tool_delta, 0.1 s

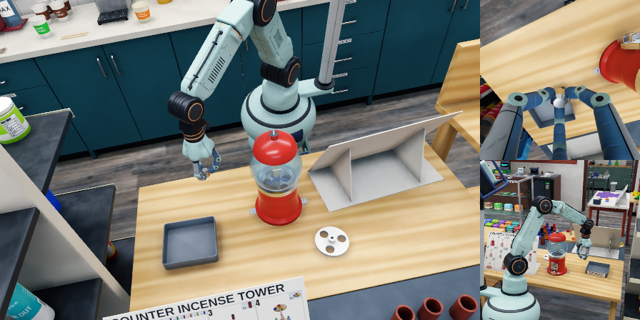R -201 757 722, 1 100 1, 74 0 -68, 21, tips 0 -18 147, 16 9 146, -17 9 146. Base. Camera 939, -8 70 71, 99 12 0

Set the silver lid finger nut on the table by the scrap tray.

R491488524500499518485t500517492i484487490m515488491 B500500500
